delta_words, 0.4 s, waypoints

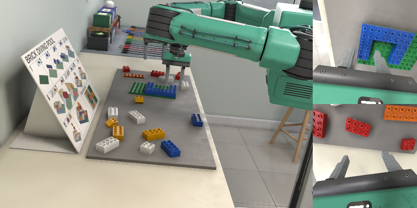R 34 434 1720, 0 100 0, -96 0 -30, 78. L 120 457 1434, 0 100 0, -100 0 10, 45. Base. Camera 523, 4 37 93, 99 -10 0

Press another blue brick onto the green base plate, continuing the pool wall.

R up 1 near 1 cw 1 L left 5 up 35 near 88 cw 11 B500500500
